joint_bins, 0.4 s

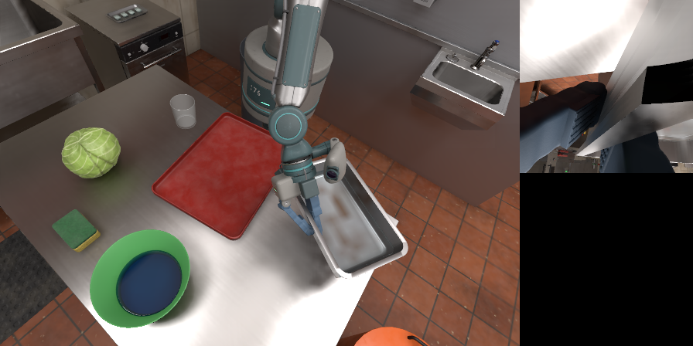R joints -32 43 99 90 24 -105, 573 465 145, 25 64 -73, -85 50 15, 3. Torso joints 304. Camera 863 469 693, -49 -29 -82, -62 78 10

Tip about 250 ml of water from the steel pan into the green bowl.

151 131 122 111 139 132 0 128
